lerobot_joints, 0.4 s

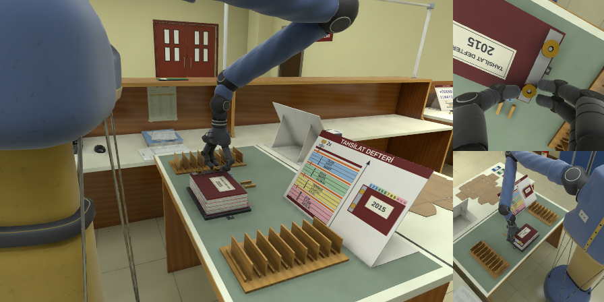R joints 61 81 -102 126 -57 -25 91, 391 -486 886, -1 1 -100, 81 59 0, 28, tips 0 -26 159, 15 24 160, -15 24 160. Torso joints 923. Base. Camera -664 -379 1333, 94 -12 -33, -12 -99 3
{"j1.pos": 60.8, "j2.pos": 81.3, "j3.pos": -102.0, "j4.pos": 125.5, "j5.pos": -57.3, "j6.pos": -25.4, "j7.pos": 90.9, "grip.pos": 18, "thumb_x.pos": 0.0, "thumb_y.pos": -25.8, "thumb_z.pos": 158.7, "index_x.pos": 15.2, "index_y.pos": 24.2, "index_z.pos": 160.3, "middle_x.pos": -15.2, "middle_y.pos": 24.4, "middle_z.pos": 160.2, "t1.pos": 923.2, "forward.pos": 0.0, "left.pos": 0.0, "turn_left.pos": 0.0}

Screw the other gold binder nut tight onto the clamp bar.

{"j1.pos": 60.0, "j2.pos": 81.2, "j3.pos": -100.9, "j4.pos": 125.3, "j5.pos": -57.9, "j6.pos": -25.1, "j7.pos": 45.4, "grip.pos": 18, "thumb_x.pos": 0.0, "thumb_y.pos": -25.7, "thumb_z.pos": 158.8, "index_x.pos": 15.2, "index_y.pos": 24.4, "index_z.pos": 160.2, "middle_x.pos": -15.2, "middle_y.pos": 24.7, "middle_z.pos": 160.0, "t1.pos": 923.3, "forward.pos": 0.0, "left.pos": 0.0, "turn_left.pos": 0.0}
